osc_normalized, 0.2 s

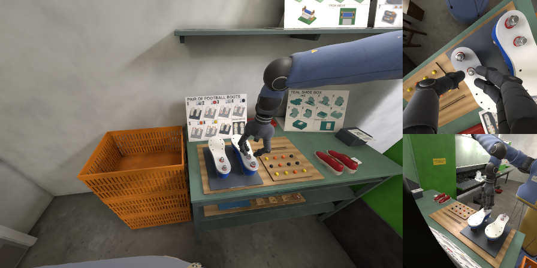R 626 -30 171, 0 0 -100, 15 99 0, 20, tips 0 -22 176, 15 21 178, -15 21 178. Base. Camera 136 28 639, 72 29 -64, 37 -93 0

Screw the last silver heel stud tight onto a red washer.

[-0.062, -0.038, 0.010, 0.002, -0.001, 0.595, 0.74, 0.000, 0.000, 0.000, 0.000, 0.000, 0.000, 0.000, 0.000, 0.000, 0.000, 0.000, 0.000]
